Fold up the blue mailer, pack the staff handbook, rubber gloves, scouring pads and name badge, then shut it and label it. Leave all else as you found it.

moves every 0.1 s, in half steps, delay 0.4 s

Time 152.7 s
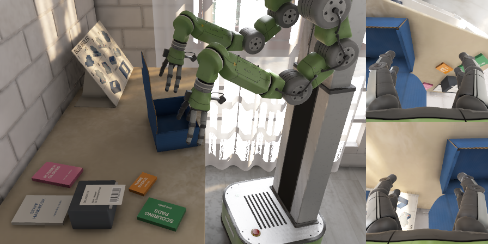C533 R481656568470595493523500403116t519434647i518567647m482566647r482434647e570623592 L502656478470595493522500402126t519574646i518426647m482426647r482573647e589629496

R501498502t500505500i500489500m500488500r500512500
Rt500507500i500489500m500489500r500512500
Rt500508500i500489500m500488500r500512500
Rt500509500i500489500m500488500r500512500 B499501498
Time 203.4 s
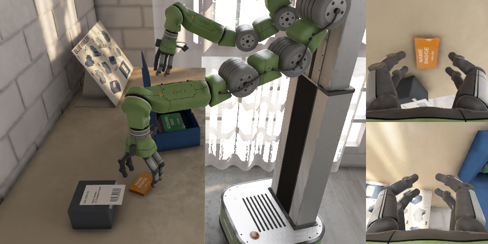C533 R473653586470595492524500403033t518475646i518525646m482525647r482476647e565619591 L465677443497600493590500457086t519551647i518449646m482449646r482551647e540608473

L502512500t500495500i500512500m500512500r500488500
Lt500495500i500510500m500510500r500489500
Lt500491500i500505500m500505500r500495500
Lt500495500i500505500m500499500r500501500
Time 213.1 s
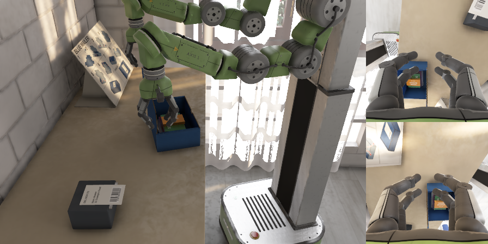C533 R453636572502600500598498522023t518482646i518521646m482518647r482481647e527589583 L479637459502600501402502478033t519523646i518474646m482476647r482524647e548600479

Rt500505500i500496500m500494500r500506500 Lt500495500i500504500m500505500r500495500
Rt500505500i500496500m500494499r500506499 Lt500495500i500504500m500505500r500495500
Rt500505500i500496500m500495499r500506499 Lt500495500i500504500m500505500r500495500
Rt500504500i500496500r500505500 Lt500495500i500504500m500505500r500495500
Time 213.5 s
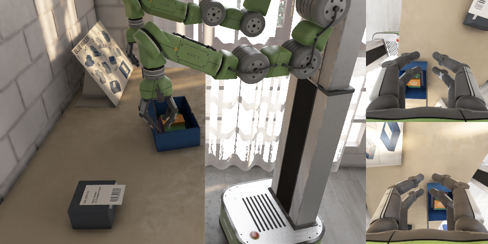C533 R453636572502600500598498522012t519489646i518517646m482511647r482488647e527589583 L479637459502600501402502478022t519516646i518479646m482482647r482518647e548600479

Ri500496500 Lt500495500i500504500m500505500r500495500
Ri500496500 Lt500495500i500504500m500505500r500495500
Ri500496500m500497500 Lt500495500i500504500m500505500r500495500
Ri500495500 Lt500497500i500504500m500505500r500495500
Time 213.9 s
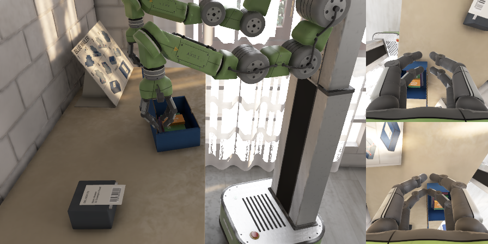C533 R453636572502600500598498522000t519495646i518511646m482507647r482493647e527589583 L479637459502600501402502478009t519509646i518484646m482488647r482512647e548600479

Ri500495500 Li500504500m500504500r500496500
Rt500507496i500490495m500488494r500512494 Li500504500
Rt500504498i500496497m500493497r500507497 Li500504500
Rt500504498i500496497r500507497 Li500505500m500503499
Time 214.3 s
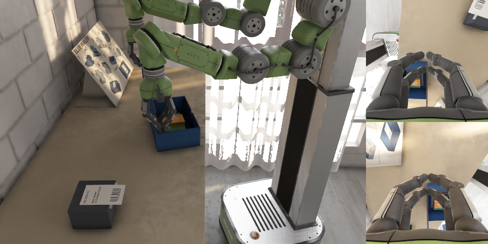C533 R453636572502600500598498522000t519495647i518508647m482507648r482493648e527589583 L479637459502600501402502478000t519504646i518489646m482493647r482507647e548600479

Rt500504499r500507497 Li500505500
Ri500495498m500493497 Lt500496499i500505498m500508497r500492497
Rm500494497 Lt500496498
Lm500506497r500494497
Rt500503498i500495498r500506497
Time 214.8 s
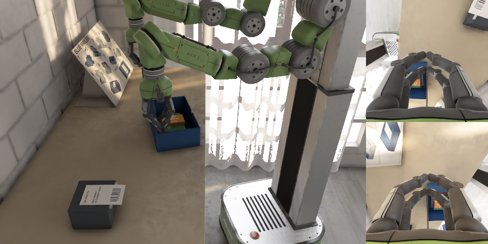C533 R453636572502600500598498522000t519496646i518508646m482506647r482494647e527589583 L479637459502600501402502478000t519505647i518492647m482493648r482507648e548600479

Rm500494497 Li500505498m500507497r500493497
Lt500496499
hold
Rm500495497 Lt500496498
Lt500497498i500504498m500506497r500494497
Ri500496498r500505497
Rt500502499 Li500505498
Rm500495498
Rr500505498
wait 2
R503500495r500505498 L501498504m500505497r500495497
R509506473 L495504530e495498511
R515512448m500496498r500504498 L490510557i500504498e496496526
R520520429 L487518577m500505498r500495498
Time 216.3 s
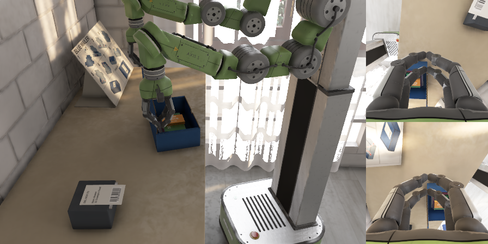C533 R453636572502600500598498522000t519496646i518508646m482506646r482494646e527589583 L479637459502600501402502478000t519504646i518492647m482494647r482506647e548600479

R521524425 L486522579
R518520437m500494498r500507498 L490522565
R513514458t499508496i500489495m500487494r500513494 L493516544
R508514477t499519490i500474486m500473485r500527485 L495506521m500507497r500493497
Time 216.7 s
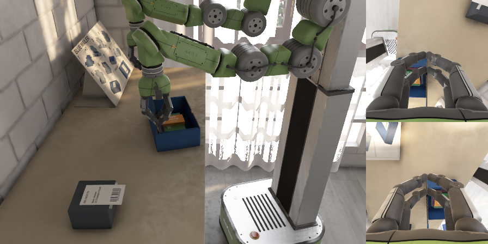C533 R456639563502600501598498522000t519496646i518508646m482508647r482493647e529591580 L477639468502600500402502478000t519504646i518491646m482494646r482506646e548600484

Rt499528481i500462473m500461472r500539472 Lt499488493i500517491m500522489r500479489
Ri500461473m500460472r500539472 Lt499478487i500531481m500535478r500466478
Rt500527482 Lt498473482i500537474m500541470r500460471
Lt498475483m500540471
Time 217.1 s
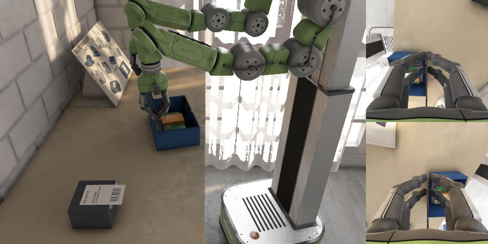C533 R458642554501600502598498522000t519495646i518509646m482507646r482494646e529594576 L475641477502600500402502478000t520504646i518492646m482492647r482507647e547602487

hold
Lr500460471
R508502494498504500500 L503502511502498500500
R516502494498524501500 L511502513501478502500m500540471r500459471
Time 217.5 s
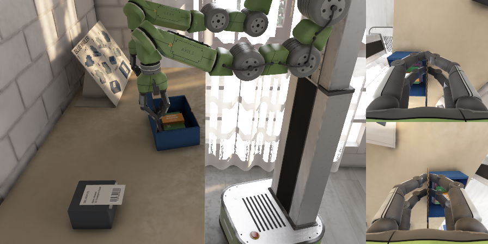C533 R458642554501600501598498522000t519496646i518508646m482507646r482495646e529594576 L475642477502600500402502478000t521501645i518493645m482494646r482506646e547602487

R526504494497546503500 L520504518501454504500i500537474
R537506493497566505500 L530506522500434506500
R544508490494580507500m500460472r500540472 L534508527502420509500
R545510487492586506500 L533510533502414509500
R542512482492586506500 L529512534504414509500
R536514478492586506500 L522512534506414510500
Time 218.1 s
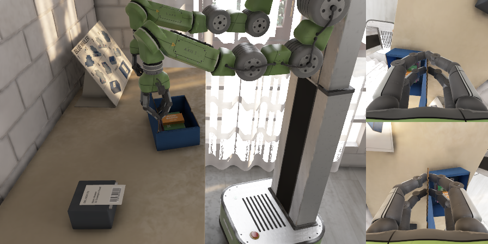C533 R460642554499600501600501500000t519496646i518508646m482507646r482494646e534598577 L478642478500600500410499457000t521502645i518493645m482494646r482506646e552603489

R535516476490586506500r500542470 L518514535508412510500
R530516472488584505500e517530498 L514514534508414508500e531512514
R526516470486584505500e513514499 L510514533508414508500e526518513
R522516469484584504500e515506500 L506512533510416509500e522518512
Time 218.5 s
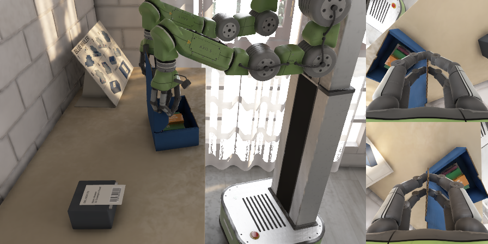C533 R468642553492600499581506441000t519496646i518508646m482505646r482493647e542607578 L485642483492600498451495413000t521502645i518493645m482494646r482506646e563605492

R518516471484576506500e515502500 L503512528512422511500e522516510
R521520483486548513500 L510516519508450518500
R526526494488520522500 L520520509500478525500
R532532506493502529500 L530526503494496532500
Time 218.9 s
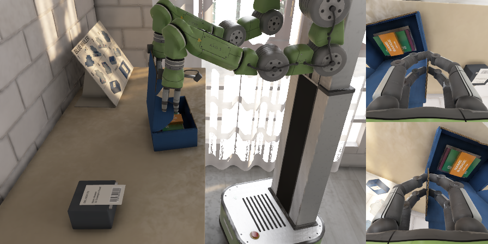C533 R474644547485599497531502405000t519496646i518508646m482505646r482494647e548612578 L487644491486599497512498401000t521502645i518493645m482494646r482506646e569608495

R535536509493494535500 L534530503491504537500
R536542511494492542500 L536534503489506543500
R534546511493494544500 L534536503487504544500
R529548509495494544500 L531536502485506544500
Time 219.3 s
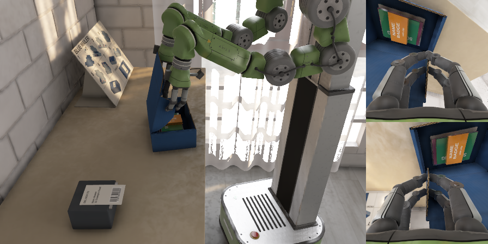C533 R478646545471595494502494400000t519496646i518508646m482506646r482494647e560620582 L489647495472596494540506408000t521502645i518493645m482494646r482506646e581616496

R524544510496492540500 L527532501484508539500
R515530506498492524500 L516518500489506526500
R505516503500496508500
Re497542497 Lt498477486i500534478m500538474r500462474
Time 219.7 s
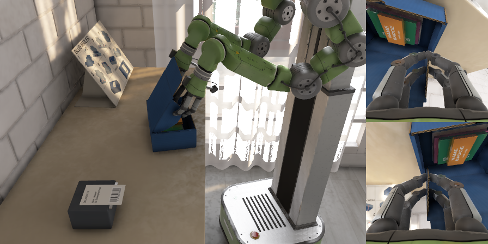C533 R484652547443581488509492401000t519496646i518508646m482506646r482494646e582631594 L496654495444582488534509406000t521502645i518493645m482494647r482506647e606626494

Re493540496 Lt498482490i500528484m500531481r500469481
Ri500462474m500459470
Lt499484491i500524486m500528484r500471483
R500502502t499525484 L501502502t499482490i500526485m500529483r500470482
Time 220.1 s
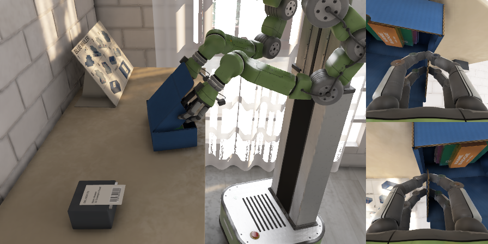C533 R486656548432572485514493401000t519496646i518508646m482507647r482494647e589632600 L498657495432572485529507405000t520502645i518493645m482494647r482506647e615628493

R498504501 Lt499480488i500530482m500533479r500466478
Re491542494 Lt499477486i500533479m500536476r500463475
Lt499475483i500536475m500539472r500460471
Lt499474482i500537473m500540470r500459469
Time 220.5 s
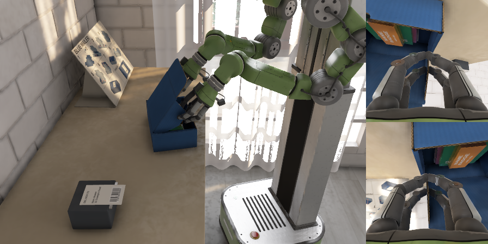C533 R486657548432572485514493401000t519498645i518506645m482507647r482495646e589632600 L498657495432572485529508405000t519502646i518493646m482494647r482507647e615628493

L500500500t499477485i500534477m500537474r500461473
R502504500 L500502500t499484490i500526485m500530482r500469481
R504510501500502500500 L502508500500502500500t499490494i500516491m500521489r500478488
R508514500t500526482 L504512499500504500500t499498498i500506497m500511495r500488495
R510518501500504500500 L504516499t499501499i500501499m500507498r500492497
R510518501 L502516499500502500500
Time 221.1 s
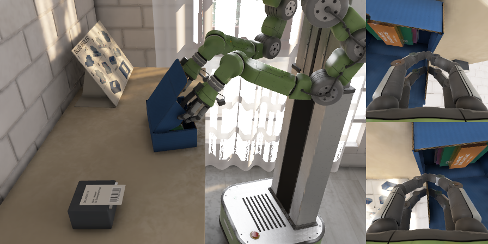C533 R486657548432572485514493401000t519497646i518506645m482507647r482495647e590632600 L498657495432572485529508405000t520502645i518493646m482494647r482507647e615628493

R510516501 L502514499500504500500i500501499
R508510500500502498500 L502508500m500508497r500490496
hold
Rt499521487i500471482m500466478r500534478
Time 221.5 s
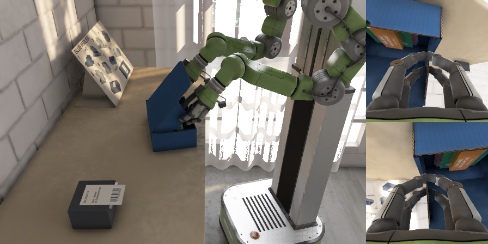C533 R488660548431571486512493401000t519497646i518506645m482507647r482495647e591633601 L499660495432572486527507404000t519505645i518492646m482493647r482508648e616628493

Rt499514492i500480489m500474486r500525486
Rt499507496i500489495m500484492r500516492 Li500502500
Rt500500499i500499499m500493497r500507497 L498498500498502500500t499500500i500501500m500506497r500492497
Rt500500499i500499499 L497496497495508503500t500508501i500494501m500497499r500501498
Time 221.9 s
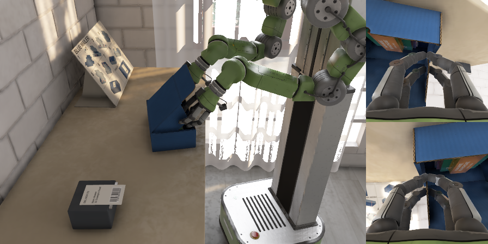C533 R489661548431572487511493401000t519497646i518507645m482507647r482494647e591633602 L499661495432572487526508404000t519505645i518491645m482494648r482508648e617629493

Ri500499499r500508497 L497496497495508503500t500516501i500487501m500488499r500510498
Rm500492497 L498496500t500517501i500485501m500485500r500513499
Rr500509497 Li500490500m500487500r500512499
Lt500504500m500493500r500507500
L511488499498502500500i500499500r500502500
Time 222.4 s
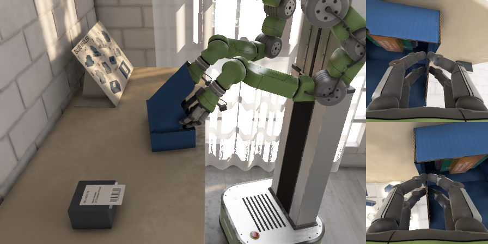C533 R489661548431572487511493401000t519495646i518508646m482507647r482493647e591633602 L498661494430571488522505403017t519517646i518483647m482488646r482514647e617629493

L531466500496506499500t500499500e524494496
Re498502500 L547448502486514499500i500501500e535500492
Rt500502499 L554440505474526496500
Ri500497499 L553442511463538493500t500499500
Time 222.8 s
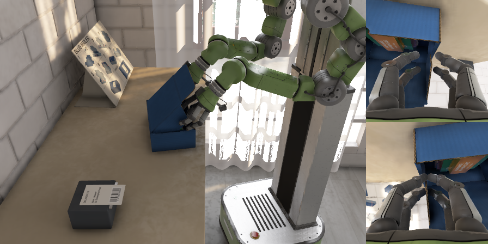C533 R489661548432572487511493401000t519495646i518508645m482507648r482493648e591633602 L500659495430571488521504402031t518523646i518477647m482478647r482522647e618628493

L546450514452546492500i500501500
L535454515448552493500
L526454519447556491500
L519454521447556491500
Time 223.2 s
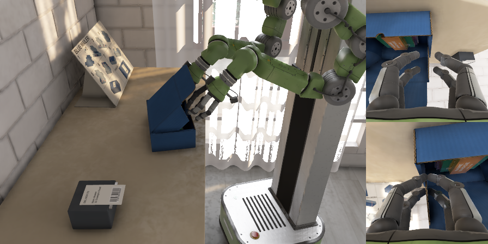C533 R489661548432572487511493401000t519495646i518508645m482507648r482493648e591633602 L510648496430571488504488401029t518522646i518477647m482478647r482522647e626626491

L517452523447554491500
L508452527447554491500
L495454536447554491500
Rt500503499 L480456545447554491500
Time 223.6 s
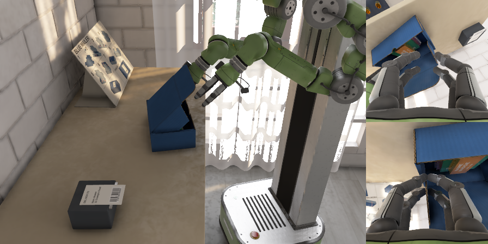C533 R489661548432572487511493401000t519495646i518508645m482507648r482493648e591633602 L516638500430571489465453419028t518522646i518478647m482478647r482522647e628624487

L468456552446554493500
L466468545458542494500
L474488530480520497500
L484500515496506499500
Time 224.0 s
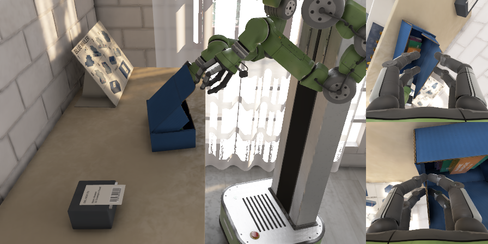C533 R489661548432572487511493401000t519495646i518508645m482507648r482493648e591633602 L514627508430571488435431469028t518522646i518478647m482478647r482522647e619623486

L495502505
R500502498
hold
hold
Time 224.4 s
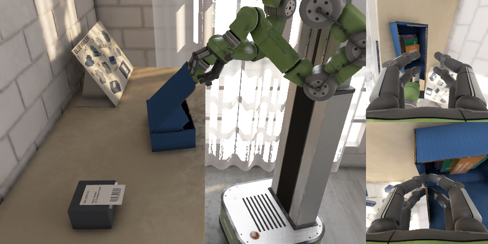C533 R489661548432572487511493401000t519495646i518508646m482507648r482493648e591633602 L509625514430571488430429488028t518522646i518478647m482478647r482522647e609623490

hold
hold
L499500498
hold
hold
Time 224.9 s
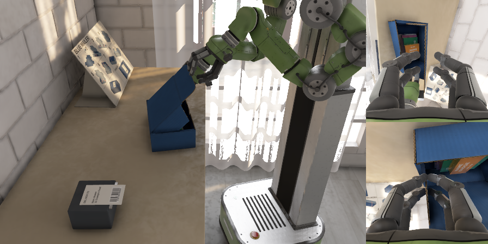C533 R489661548432572487511493401000t519495646i518508646m482507648r482493648e591633602 L509625514430571489430429488028t518522646i518478647m482478647r482522647e609623490

hold
Re500498500 L492514500500500502500t500496500i500505500m500505500r500495500e495514503
Re500496500 L482526499e490524508
L476528498t500496500i500505500m500505500r500495500
L478522497t500496500i500505500m500505500r500495500
L488512499t500496500i500505500m500505500r500495500
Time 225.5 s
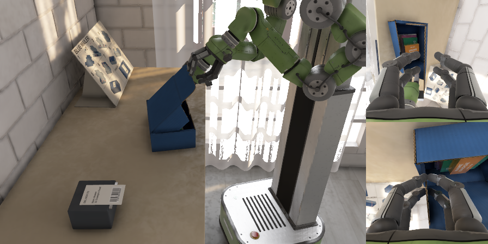C533 R489661548432572487511493401000t519495646i518508646m482507648r482493648e591633602 L509625514430571489430429488028t518522646i518478647m482478647r482522647e609624490

L496504499t500496500i500505500m500505500r500495500
Lt500496500i500505500m500505500r500495500
Lt500496500i500505500m500505500r500495500
Lt500496500i500505500m500506500r500495500
